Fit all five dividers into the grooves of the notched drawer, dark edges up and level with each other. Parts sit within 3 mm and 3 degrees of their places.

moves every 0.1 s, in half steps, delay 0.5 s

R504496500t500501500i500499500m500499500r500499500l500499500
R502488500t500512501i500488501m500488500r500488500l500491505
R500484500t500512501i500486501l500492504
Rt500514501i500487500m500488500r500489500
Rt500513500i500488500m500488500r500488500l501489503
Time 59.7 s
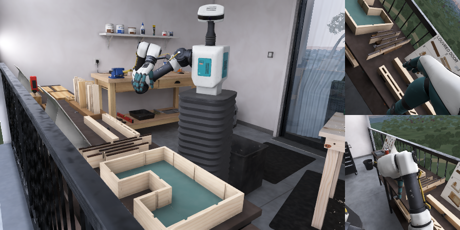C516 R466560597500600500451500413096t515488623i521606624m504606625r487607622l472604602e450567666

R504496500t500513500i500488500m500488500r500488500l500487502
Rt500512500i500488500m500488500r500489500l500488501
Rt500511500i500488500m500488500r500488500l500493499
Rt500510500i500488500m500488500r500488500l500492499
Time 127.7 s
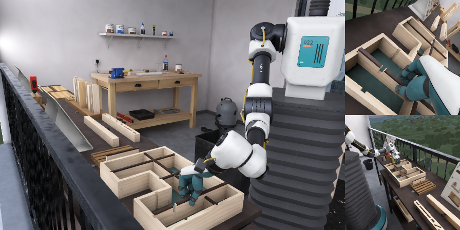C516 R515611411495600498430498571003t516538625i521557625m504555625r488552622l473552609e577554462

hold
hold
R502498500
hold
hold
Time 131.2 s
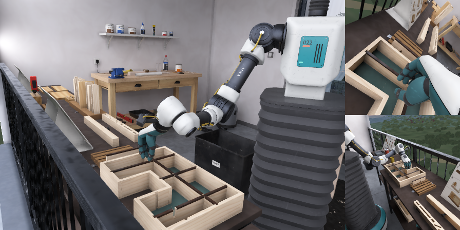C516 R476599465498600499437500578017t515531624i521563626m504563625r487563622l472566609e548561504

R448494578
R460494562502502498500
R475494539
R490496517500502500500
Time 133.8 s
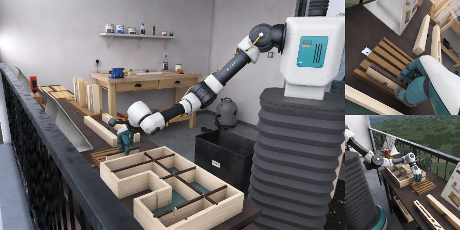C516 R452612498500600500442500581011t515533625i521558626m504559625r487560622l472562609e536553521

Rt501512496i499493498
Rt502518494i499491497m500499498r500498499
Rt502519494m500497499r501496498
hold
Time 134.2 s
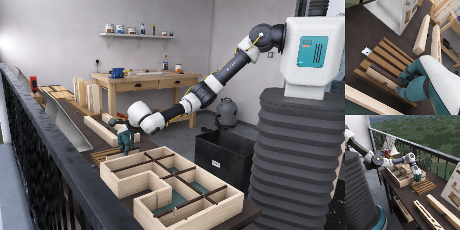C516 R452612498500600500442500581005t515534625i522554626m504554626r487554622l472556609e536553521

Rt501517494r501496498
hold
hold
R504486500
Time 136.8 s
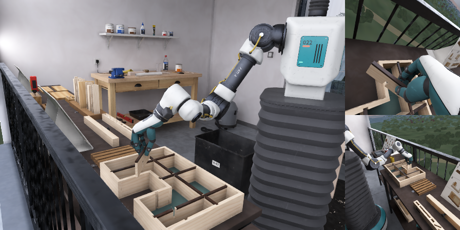C516 R479591446499600499400499499003t516536624i521554626m505554624r487552622l472550609e552564508

R544498423498458500500
R534502442498468500500
R523508459498476500500
R515512480t499515495r501497499
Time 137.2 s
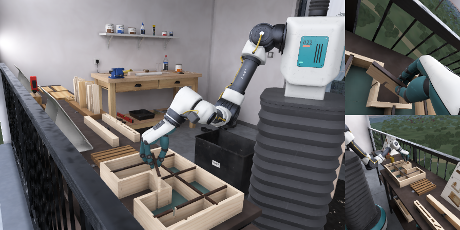C516 R492591423499600498410498456003t516536624i521554626m505554624r487552622l472550609e560566496

R507512495
R504506500
R502500502
hold
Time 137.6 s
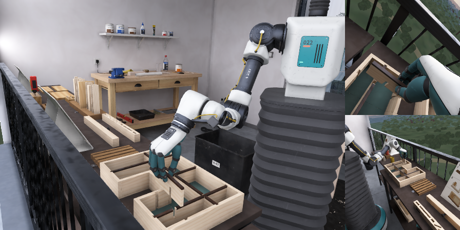C516 R498592410500600498423498437003t516536624i521554626m505554624r487552622l472550609e564565488

hold
R502500500500498502500
R500502498
R502506500498498502500
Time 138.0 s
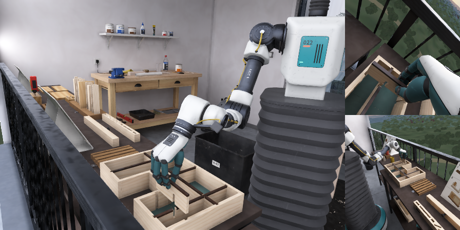C516 R499594408500600497425498434003t515536624i521554626m505554624r487551622l472550609e564565488

R502510500
R502512502
R502512500
R502512500
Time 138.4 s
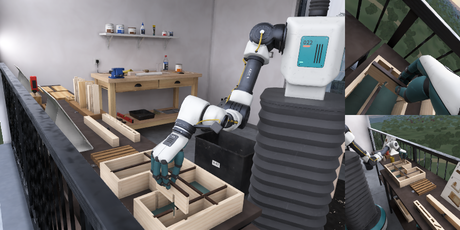C516 R499595408499600497425497434003t515536624i521554626m505554624r487551622l472550609e564565488

R504510500
R504504500
hold
hold
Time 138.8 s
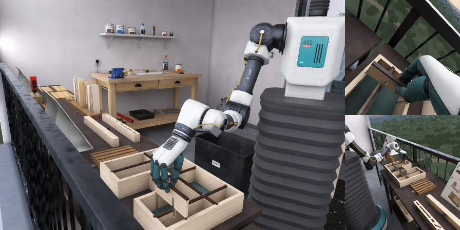C516 R499598408499600496426496433003t515536624i521554626m505554624r487551622l472550609e565566489

hold
R502498500502500500500m499498500r501496498
R502502500
R502506500
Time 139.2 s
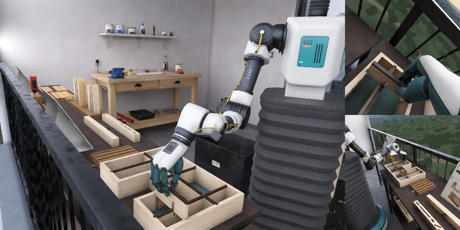C516 R499600408499600496426496433003t515536624i521554626m505554624r487551622l472550609e565566489

R502512502
R502518502
R502522502
R502526500
R502526500
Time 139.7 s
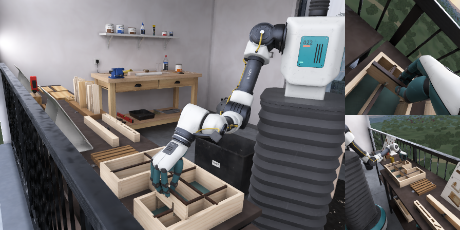C516 R499601408499600497426497433003t515536624i521554626m503554625r488551622l472550609e565566489

R502524500
R504522500
R504516500
R502512502
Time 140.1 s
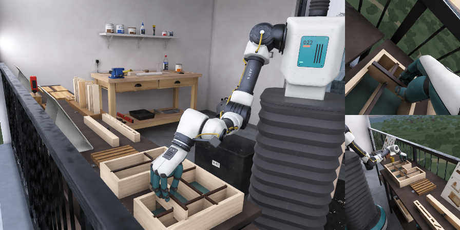C516 R499607408499600497426497433003t515536624i521554626m503554625r488551622l472550609e566566489

Rt498515495r500497498
hold
R502498500
hold
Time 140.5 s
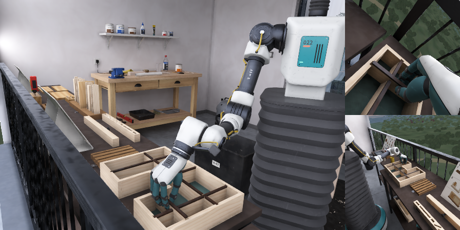C516 R499612408499600497426497433003t515536624i521554626m503554625r488551622l472550609e567566489

Rt499511497i500493498r501498499
Rt500504499i500498499m500499500r500499500
Rt500499500i500501500m500501500r500501500l500501500
Rt500497500i500503500m500503500r500503500l500504500
Rt500495500i500505500m500506500r500505500l499505500
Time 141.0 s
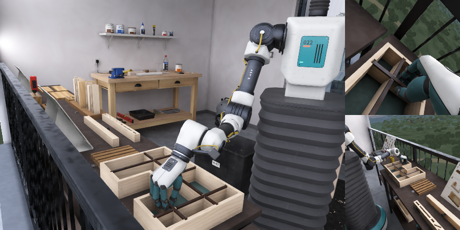C516 R499613408499600497426497433004t515535625i521555626m503554625r487552622l472550609e567566489

Rt500494499i500509499m500508500r500509500l500513500
Rt500498499i500506499r500509500
hold
Rt500502500l500503500
R502486500i500499500m501500500
R502474500t500493500i500506500m501507500r500507500l500508500
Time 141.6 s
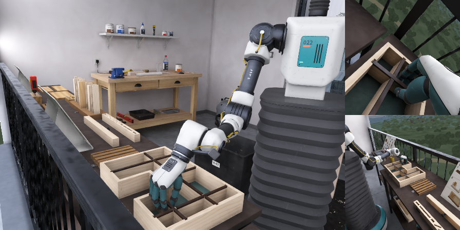C516 R499613408499600497426497433015t515530625i521560626m503560625r487557621l472557609e567566489

R502452502t500481500i500519500m500517500r500515500l499517501
R503434506500502498500t500480500i500520500m500518500r500520500l499519500
R507422521500504498500m500514500r500514500l501513499
R513418540502508498500t500494500l501506499
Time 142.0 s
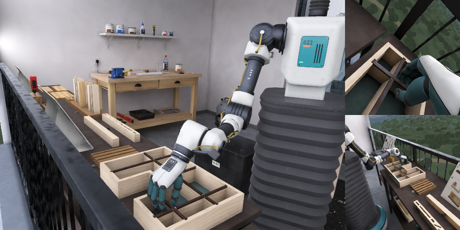C516 R499613408499600497426497433017t515531624i521563625m504563625r487563621l472565609e567566489

R521422561504510499500r500502500
R522428569504512499500
R518442563504510499500
R514456546504508499500
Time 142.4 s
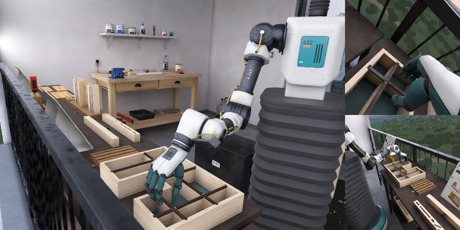C516 R499600410499600497425497434056t515511624i521583625m504581625r487583622l472585610e565566490

R509474525
hold
hold
hold
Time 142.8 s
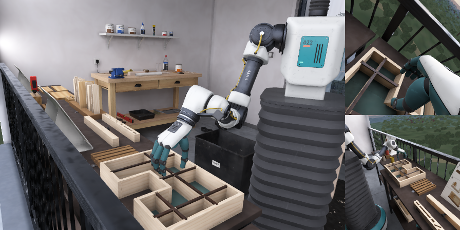C516 R503586423500600499420499440060t515509624i521584625m504584625r487584622l472587609e564568499

hold
hold
hold
hold
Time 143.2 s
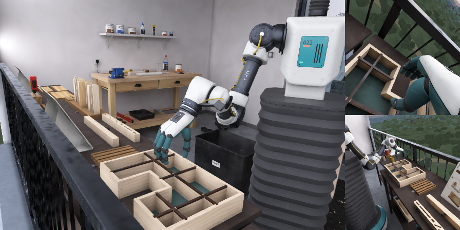C516 R503583426500600500419500442060t515509624i521584625m504584625r487584622l472587609e563568501

hold
hold
hold
hold
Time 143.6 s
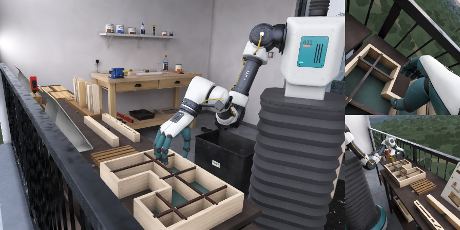C516 R503583426500600500419500442060t515509624i521584625m504584625r487584622l472587609e563568501

hold
hold
hold
hold
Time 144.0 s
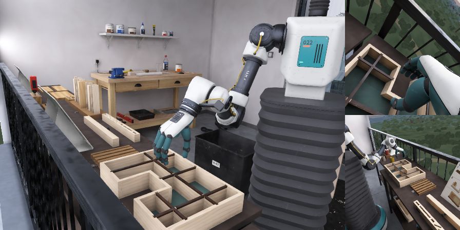C516 R503583426500600500419500442060t515509624i521584625m504584625r487584622l472587609e563568501

done
